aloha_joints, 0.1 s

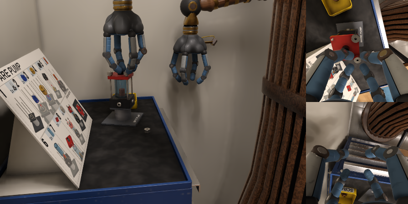R joints -9 -44 15 121 10 -78 -61, 200 -330 104, 0 0 -100, 54 84 0, 62, tips 0 -40 179, 41 0 179, -1 41 178, -40 0 179. L joints 11 28 -78 91 28 -96 92, 463 -143 198, 0 0 -100, -93 -38 0, 28, tips 0 24 179, 24 0 179, 0 -24 178, -23 0 179. Torso joints 845. Base. Camera 490 804 382, -11 -94 -31, -99 13 -2
[0.183, 0.487, -1.369, 1.591, 0.483, -1.682, 1.604, 0.14, 0.000, 0.024, 0.179, 0.024, 0.000, 0.179, 0.000, -0.024, 0.178, -0.023, 0.000, 0.179, -0.163, -0.767, 0.256, 2.107, 0.181, -1.358, -1.062, 0.32, 0.000, -0.040, 0.179, 0.041, 0.000, 0.179, -0.001, 0.041, 0.178, -0.040, 0.000, 0.179, 0.845, 0.000, 0.000, 0.000]

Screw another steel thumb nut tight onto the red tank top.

[0.139, 0.409, -1.250, 1.588, 0.387, -1.711, 2.012, 0.14, 0.000, 0.021, 0.179, 0.021, 0.000, 0.179, 0.000, -0.022, 0.178, -0.020, 0.000, 0.179, -0.164, -0.767, 0.256, 2.108, 0.181, -1.359, -1.062, 0.32, 0.000, -0.041, 0.179, 0.041, 0.000, 0.179, -0.001, 0.041, 0.178, -0.040, 0.000, 0.179, 0.845, 0.000, 0.000, 0.000]
